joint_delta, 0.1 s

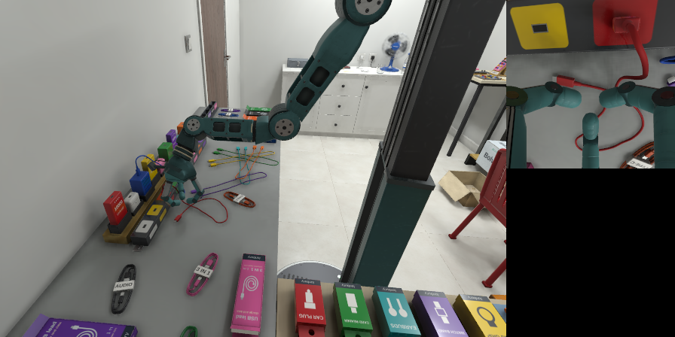R joints -14 21 70 41 -68 120, 509 194 38, -2 12 -99, -38 -92 -10, 23, tips 0 -20 137, 17 10 137, -17 10 136. Torso joints 811. Base. Camera 107 762 580, 24 -81 -53, -96 -30 1

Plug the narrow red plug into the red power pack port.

R498504464509525478500t500500500i500500500m499500500 B500500500
